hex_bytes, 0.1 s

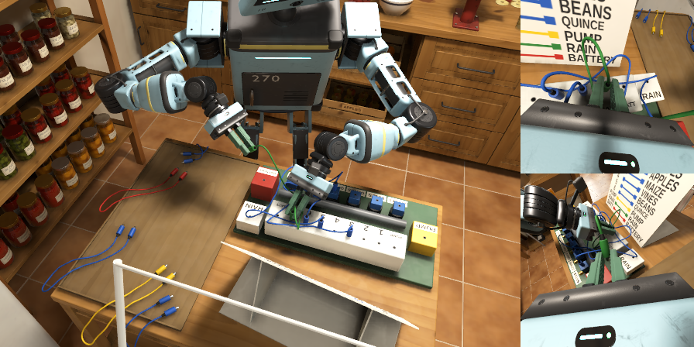R -27 795 831, 63 51 -58, -68 -1 -73, 13. L 95 909 699, -48 63 -60, -78 -1 62, 13. Base. Camera 1023, 1 73 68, 100 -1 0

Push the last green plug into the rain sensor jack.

800800800800800800FFF7EB801812800800800FFF800800800
